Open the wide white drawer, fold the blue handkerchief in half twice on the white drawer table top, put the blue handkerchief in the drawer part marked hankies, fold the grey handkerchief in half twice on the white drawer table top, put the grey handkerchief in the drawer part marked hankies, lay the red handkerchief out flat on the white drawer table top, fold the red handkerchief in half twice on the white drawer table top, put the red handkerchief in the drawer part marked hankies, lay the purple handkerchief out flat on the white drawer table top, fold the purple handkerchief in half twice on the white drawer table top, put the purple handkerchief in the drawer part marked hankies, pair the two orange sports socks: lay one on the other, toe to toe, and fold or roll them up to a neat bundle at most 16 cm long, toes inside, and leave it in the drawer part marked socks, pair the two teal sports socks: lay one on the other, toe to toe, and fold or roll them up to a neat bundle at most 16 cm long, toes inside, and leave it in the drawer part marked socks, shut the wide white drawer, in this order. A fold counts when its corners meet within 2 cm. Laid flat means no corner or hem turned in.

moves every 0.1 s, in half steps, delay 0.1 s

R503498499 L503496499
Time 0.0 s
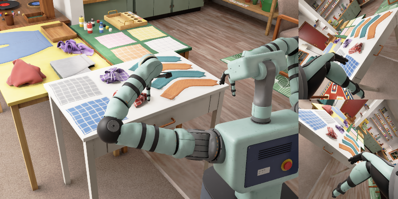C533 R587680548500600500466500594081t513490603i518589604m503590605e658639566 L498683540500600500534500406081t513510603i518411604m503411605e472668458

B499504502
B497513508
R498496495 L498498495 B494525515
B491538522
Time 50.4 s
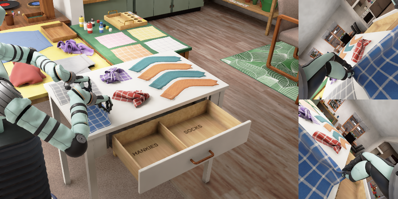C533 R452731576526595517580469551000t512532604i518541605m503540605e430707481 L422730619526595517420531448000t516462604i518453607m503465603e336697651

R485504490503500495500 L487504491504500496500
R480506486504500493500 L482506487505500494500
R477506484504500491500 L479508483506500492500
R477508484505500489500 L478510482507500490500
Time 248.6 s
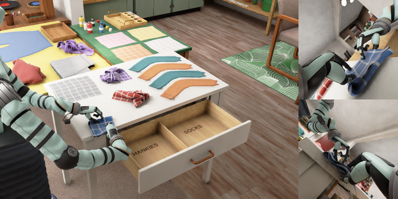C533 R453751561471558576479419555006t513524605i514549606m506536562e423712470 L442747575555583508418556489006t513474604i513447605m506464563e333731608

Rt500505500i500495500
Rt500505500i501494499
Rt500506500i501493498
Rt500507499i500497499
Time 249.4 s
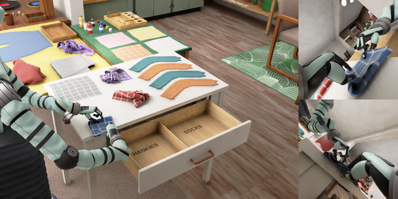C533 R453750561471558576479419554000t512532606i514546606m506536562e423711469 L442747575555583508418556489006t513474604i513447605m506464563e333731608

Rt502519492i504478491
hold
Rm500500497
hold
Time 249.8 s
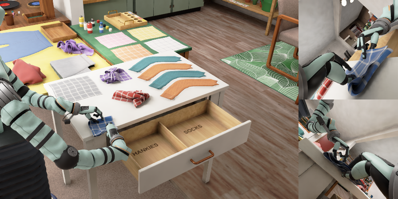C533 R453750561471558576479419554000t512533605i514545606m506537559e423711469 L442747576555583508418556489006t512474604i513447605m506464563e333731608

Rm500500497
Rm500500497 L497502501
L496494500
R496500500498500499500m500500498 L496482500
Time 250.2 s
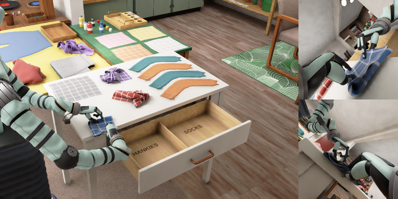C533 R453750561471558576479419554000t512533605i514545606m506537556e423711470 L442747576555583508418556489007t512475604i513447605m506464563e333731608

R496498500m500501498 L497468501
R495494502496500498500 L496458500t501497500
R493484505488504496500 L483456503501496503500t501494499
R489472508482508496500 L470454507499490506500e510496498
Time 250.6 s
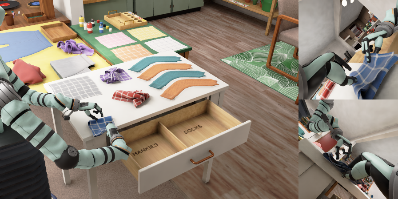C533 R453750561471559575479419555000t512533605i514545606m506537553e424711469 L441741576555583508418555489012t512480605i513447605m506464563e333731608

R487458509481510493500 L453456514497488510500
R486450511481512493500 L440458522497488510500
R488448510480512495500 L440460526499488511500t500499500e496498513
R492450507482514496500 L447462530499488511500e510488534
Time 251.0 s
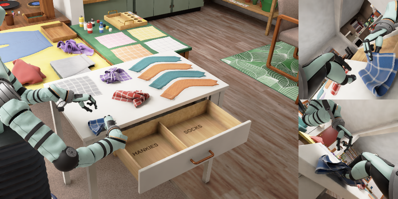C533 R452742563479571568480429568000t512533605i514545606m506538553e425704460 L432731579549587510415550481007t513475604i513447605m506464563e330733605

R497452505482518496500 L454464535499488511500e515484541
R504450502482520496500 L456464539497488510500e516482544
R507450499483520498500 L457464541497488510500e516480544
R509454500483522498500 L459466542497490510500e513486527
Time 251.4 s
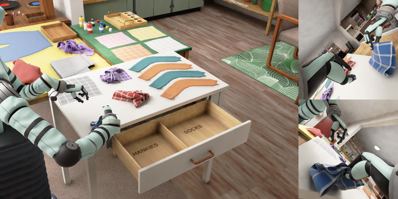C533 R452731564490580559488440579000t512533605i514545606m506538553e430692454 L422722587542590512414543473006t513474604i513447605m506464563e330731612

R513464502483522498500 L462470539496490512500e512494508
R516472499483522498500 L467474535497488510500e514492507
R521484499487524500500 L475480528498490508500e516486517
R525492499491526500500 L478484522499492506500e513488515
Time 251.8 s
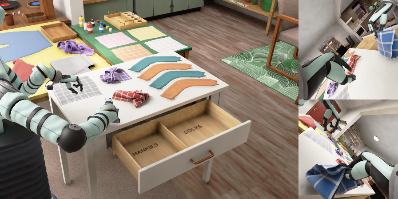C533 R456723563500587549501451587000t512533605i514545606m506538553e436672454 L414716595534593513414536465006t513474604i513447605m506464563e330731614

R531498500493526501500 L479488519500494504500e507494508
R539498497493526501500 L480490517501496503500e505496507
R549500495493528501500 L483492516499496502500e506494514
R555500496493530501500 L485492513499494502500e510490521
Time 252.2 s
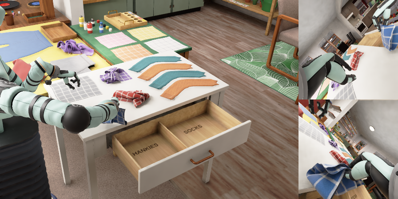C533 R465723563508590543519456588000t512533605i514545606m506538553e439657460 L410712600530594514414533461006t513474604i513447605m506464563e330730614

R560500501493528501500 L486492511e512488521
R563502504493528501500 L487492512501496503500e510488521
R561502508493530501500 L488494510499494502500e511490514
R558502513493530501500 L489494508e509492509
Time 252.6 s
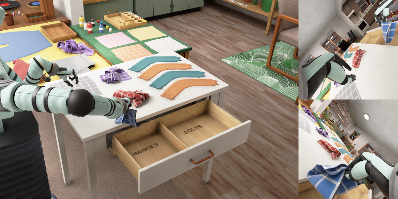C533 R479723562515592537538460583000t512533605i514545606m506538553e442648469 L408711603528595514415532458006t513474604i513447605m506464563e331730615

R557504520494528499500 L490496506500498500500e508494511
R557506524496528500500 L490496506e506492514
R558512527497530501500e512522593 L491496504e504490518
R559518529497530501500e508534596 L493496505
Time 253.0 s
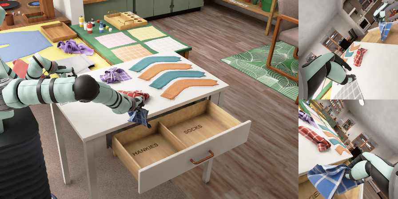C533 R494724566522593530556463574000t512533605i514545606m506538553e444643483 L406709605528595514416531456006t513474604i513447605m506464563e331731613

R563522531496528503500e504544605 L494498504
R559522529495528502500e499550609 L493498501
R543518526497522501500
R525514517500514500500 L496500500
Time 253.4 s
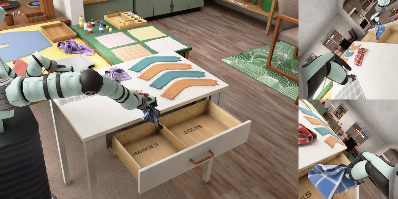C533 R509728572526594522571466561000t512533605i514545606m506538553e444647499 L406709606528595514416531456006t513474604i513447605m506464563e330730614

R508510506498508499500
hold
hold
hold
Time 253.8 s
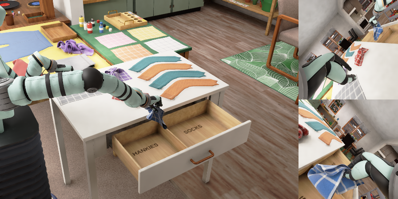C533 R514729575527594520575466557000t512533605i514545606m506538553e444649506 L405709607528595514416532456006t513474604i513447605m506464563e330730614

L497500496
hold
R495504493
R495504493
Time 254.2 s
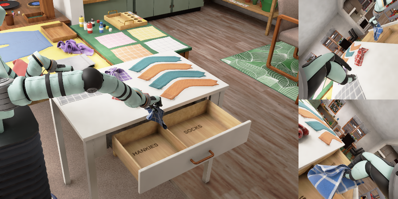C533 R514729575527594520575466557000t512533605i514545606m506538553e444649506 L405708606528595514416531456006t513474604i513447605m506464563e330730614

hold
hold
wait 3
R494504495 L496502498
R494510495e502544514 L496506498
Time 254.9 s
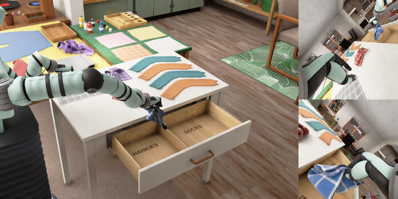C533 R514730575527594520575467557000t512533605i514545606m506538553e444650506 L405708606528595514416532456006t513474604i513447605m506464563e330730614

R494516495e505554507 L497512496
R495522493e507558508 L497518496e511510514
R496526494e506558510 L499524497e511516514
R494532495e508564511 L496528498e513522515
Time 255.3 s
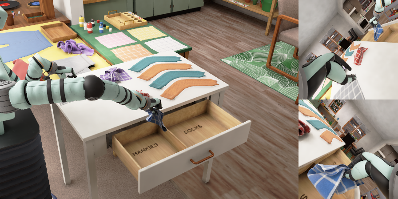C533 R514733575527594519575466557000t512533605i514545606m506538553e445655502 L405712606528595514416531456006t513474604i513447605m506464563e331733614

R491534496e509566509 L496530498499500502500e515528514
R491536496499500502500e510570507 L496534498e516530513
R493538496e512572508 L496536498e514534512
R493540496e512574508 L496536498e516538513
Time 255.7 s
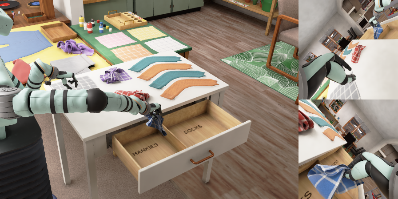C533 R514741575527594519575467557000t512533605i514545606m506538553e448666497 L405719607527595514416530456006t513474604i513447605m506464563e332741613

R493538496e512574508 L496536498e517538511
R493536496e512572508 L497536496e517536511
R492534498e509572509 L497532496e517534511
R494532499e508570511 L496528498e516532513
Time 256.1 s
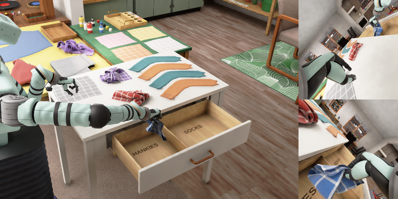C533 R514750575527595519575467557000t512533605i514545606m506538553e451683491 L406728606527595514416530456006t513474604i513447605m506464563e335753611

R495528497e508566511 L496526498e514528512
R492522498503500499500e505560512 L497522496e511528496
R495518497e504554513 L496516496501500498500e505532440
R495512497e503550517 L495510497e502526411
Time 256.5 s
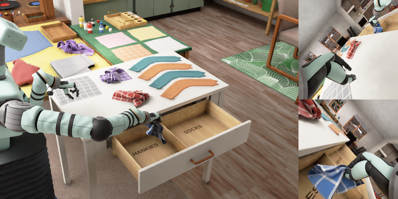C533 R514754575527594520575466557000t512533605i514545606m506538553e452694487 L406733607527595514416530456006t513474604i513447605m506464563e336761602

Re499544520 L495504497503500499500e502512452
Le504500497
R491502500 L494500499
hold
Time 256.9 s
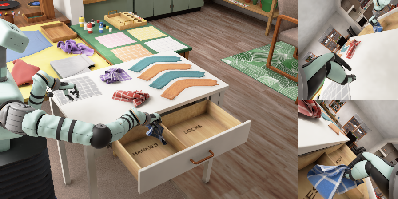C533 R514755574527594520575466556000t512533605i514545606m506538553e452698486 L406734606526595515416530456006t513474604i513447605m506464563e336762594

hold
hold
hold
R494502499
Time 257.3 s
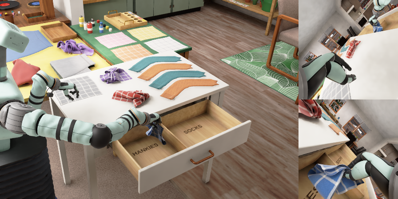C533 R514755574527594520575466556000t512533605i514545606m506538553e452698485 L406734606526595515416530456006t513474604i513447605m506464563e335762594

hold
hold
hold
R509502487500502500500
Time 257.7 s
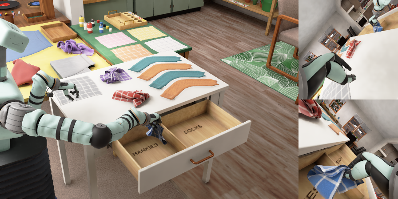C533 R514755575527594520575466556000t512533605i514545606m506538553e452698486 L406734606527595515416530456006t513474604i513447605m506464563e335762594

R524504474500504500500
R533508465500506500500
R533512461500506500500
R527514464500506500500
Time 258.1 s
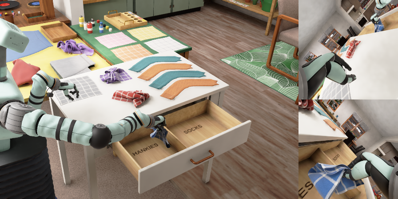C533 R521756569528594520577466554000t512533605i514545606m506538553e452698485 L406734606527595515416530456006t513474604i513447605m506464563e335762594

R516516472500506500500
R501524480
R489530486498502499500
R482532487498502499500
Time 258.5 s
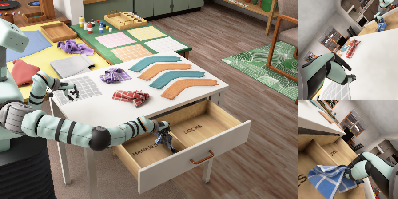C533 R525760563528594519579466552000t512533605i514545606m506538553e451700484 L406734606526595515416530456006t513474604i513447605m506464563e335762594

R476530486
R470526483
R467522481
R466522479
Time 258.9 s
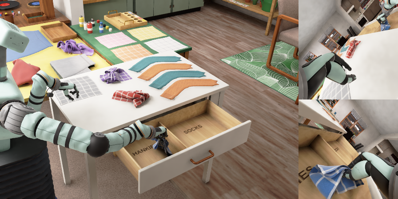C533 R521766560529594518579466551000t512533605i514545606m506538553e450705480 L406734606526595515416530456006t513474604i513447605m506464563e335762594

R470522480
R481522484
R492522485499500502500 L496498500
R500522482
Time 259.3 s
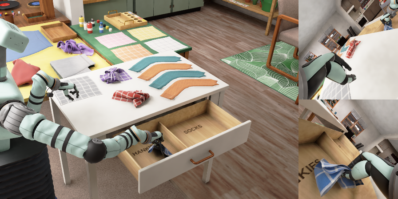C533 R517770557529594518579466551000t512533605i514545606m506538553e448708475 L406734606527595515416530456006t513474604i513447605m506464563e335762594

R503522481498500504500
R504522478
R507520477498500504500
R507520477498500504500
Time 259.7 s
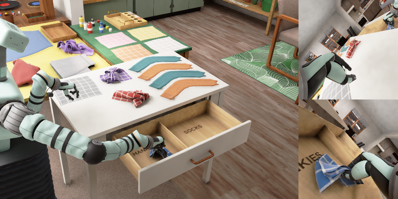C533 R519775552527595517580468552000t512533605i514545606m506538553e448709475 L406734607526595515416530456006t513474604i513447605m506464563e335762594

R504520478498500504500
R504522478
R507520477498502504500
R504520478496502504500
